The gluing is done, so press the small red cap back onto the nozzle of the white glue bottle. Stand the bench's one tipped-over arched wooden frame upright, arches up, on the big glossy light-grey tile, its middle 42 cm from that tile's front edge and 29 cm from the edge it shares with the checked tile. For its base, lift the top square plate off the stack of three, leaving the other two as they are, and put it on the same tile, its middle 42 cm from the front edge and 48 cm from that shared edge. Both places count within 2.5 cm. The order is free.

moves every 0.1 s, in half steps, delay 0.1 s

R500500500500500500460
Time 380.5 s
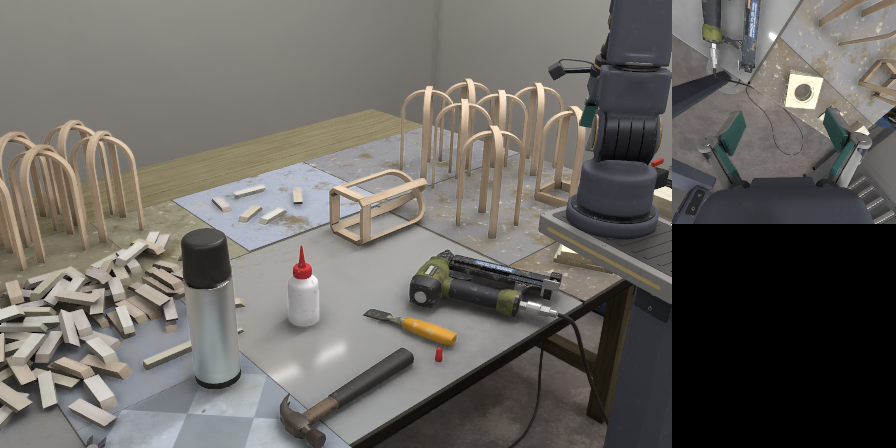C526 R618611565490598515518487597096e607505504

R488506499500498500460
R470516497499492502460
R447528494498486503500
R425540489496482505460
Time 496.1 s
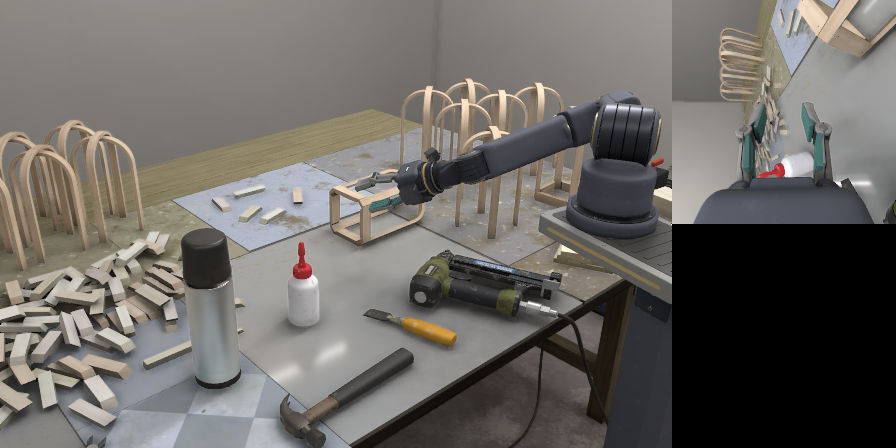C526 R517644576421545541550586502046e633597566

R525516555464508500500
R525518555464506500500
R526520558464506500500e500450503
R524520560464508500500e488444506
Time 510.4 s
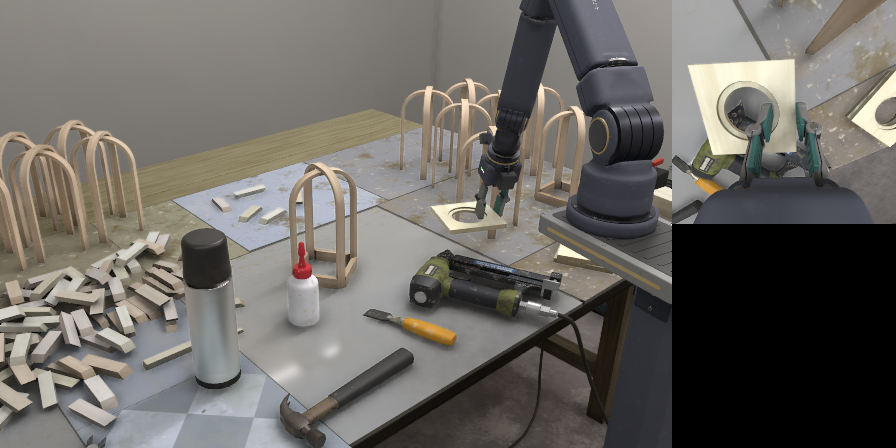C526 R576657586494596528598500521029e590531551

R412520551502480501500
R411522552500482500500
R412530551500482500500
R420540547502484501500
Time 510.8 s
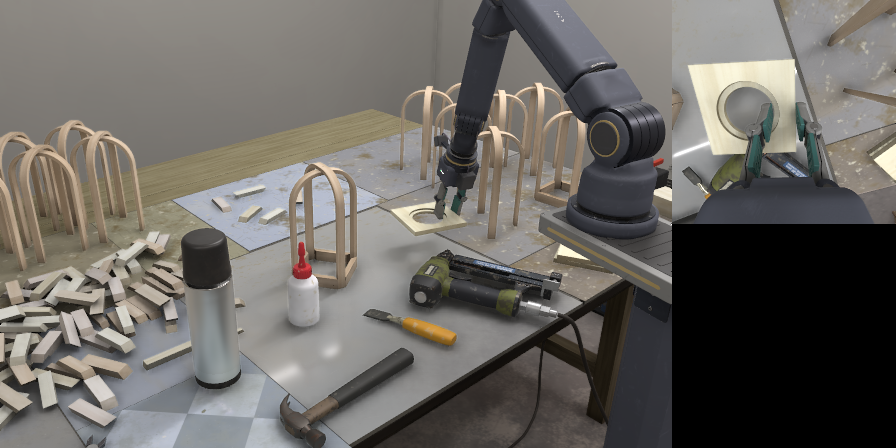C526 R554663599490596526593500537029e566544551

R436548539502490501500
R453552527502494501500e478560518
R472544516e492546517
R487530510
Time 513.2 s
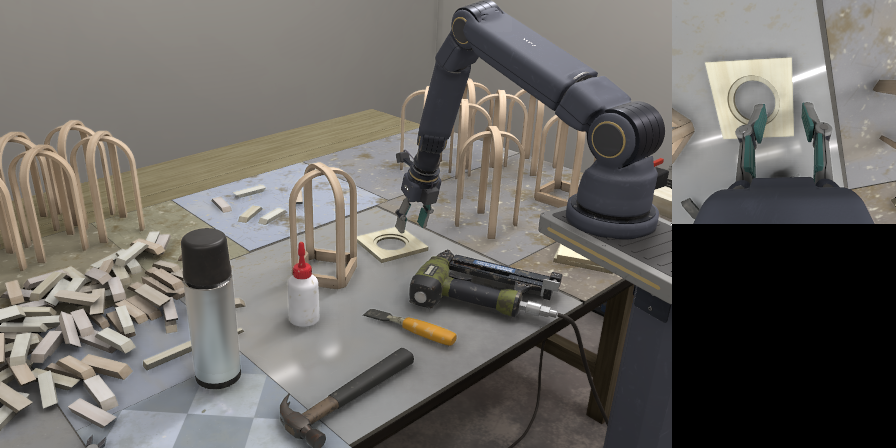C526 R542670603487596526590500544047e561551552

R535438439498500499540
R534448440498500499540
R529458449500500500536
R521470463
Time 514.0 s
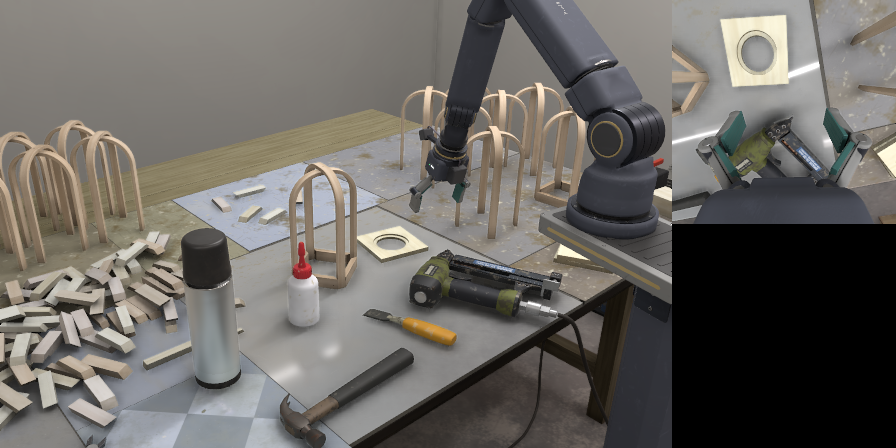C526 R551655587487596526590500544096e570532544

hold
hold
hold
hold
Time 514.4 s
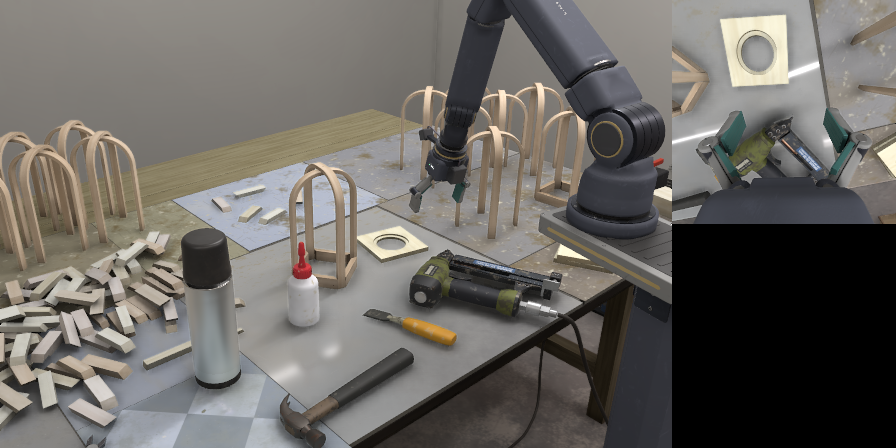C526 R551655587487596526590500544096e570532544

hold
hold
hold
hold
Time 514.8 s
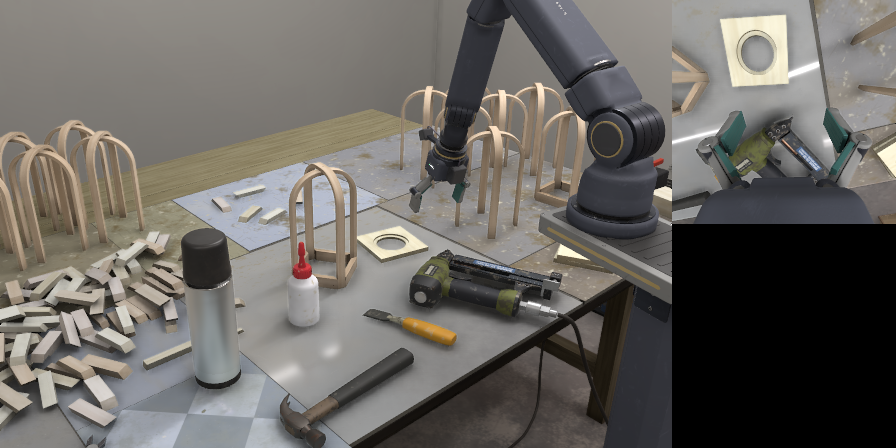C526 R551655587487596526590500544096e570532544

done
